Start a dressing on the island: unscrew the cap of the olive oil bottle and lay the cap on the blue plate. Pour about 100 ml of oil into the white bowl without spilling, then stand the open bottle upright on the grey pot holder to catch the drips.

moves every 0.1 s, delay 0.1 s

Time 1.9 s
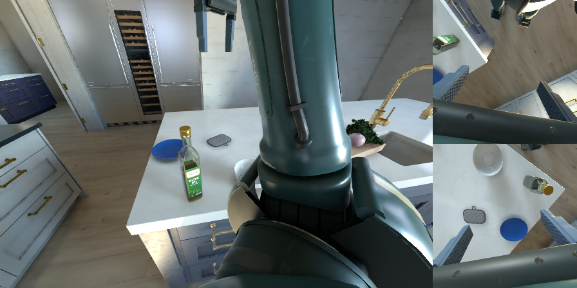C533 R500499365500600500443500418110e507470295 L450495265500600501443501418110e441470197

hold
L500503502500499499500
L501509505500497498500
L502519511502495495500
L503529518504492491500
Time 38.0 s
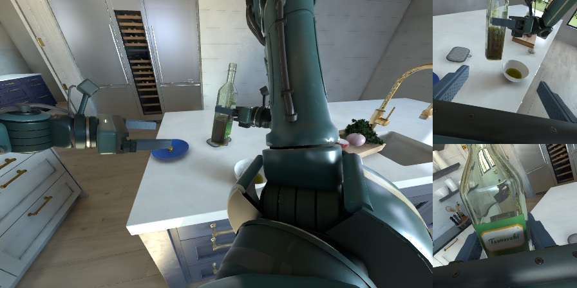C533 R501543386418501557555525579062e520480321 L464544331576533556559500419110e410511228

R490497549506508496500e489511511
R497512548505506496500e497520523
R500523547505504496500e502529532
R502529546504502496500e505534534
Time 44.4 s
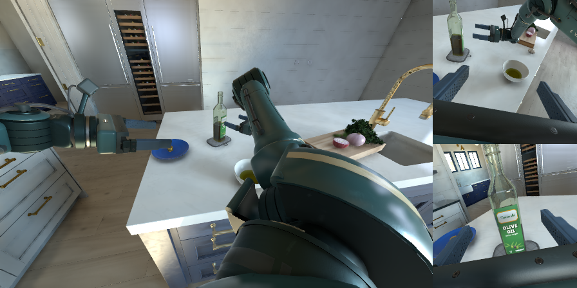C533 R520574424426500568568500574110e523521350 L464543331576533556559500419110e410511228

hold
hold
hold
hold
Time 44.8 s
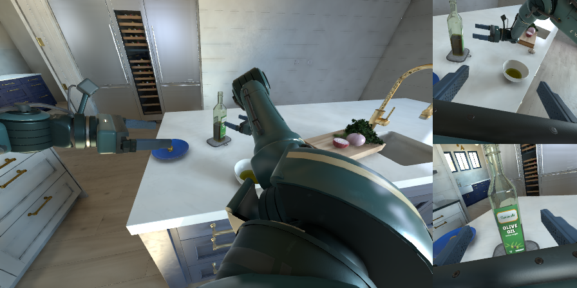C533 R520574424426500568568500574110e523521350 L464544331576533556559500419110e410511228

done
